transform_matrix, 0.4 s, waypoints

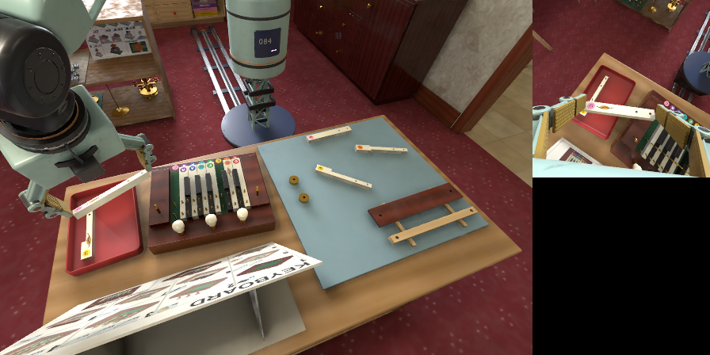R 838 -615 897, -33 -13 -93, -41 91 2, 159. Camera 1247 -414 1332, -58 23 -78, 33 94 2
matrix: -0.851 -0.407 -0.332 0.838 -0.386 0.913 -0.131 -0.615 0.357 0.017 -0.934 0.897; gripper: 0.159

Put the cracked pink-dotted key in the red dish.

matrix: -0.444 -0.856 -0.265 0.840 -0.735 0.517 -0.440 -0.646 0.513 0.000 -0.858 0.886; gripper: 0.149
